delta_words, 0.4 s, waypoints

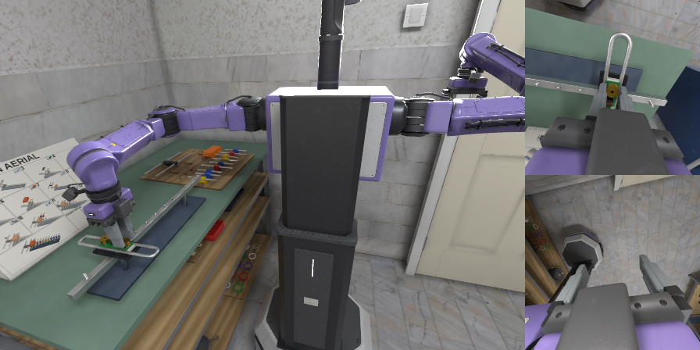R 685 249 896, 0 100 0, 96 0 -28, 94. L -375 411 493, 0 100 0, -27 0 -96, 23. Base. Camera 1315, -2 45 89, 100 5 0

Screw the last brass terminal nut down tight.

R right 0 L right 0 cw 41 close 23 B500500500
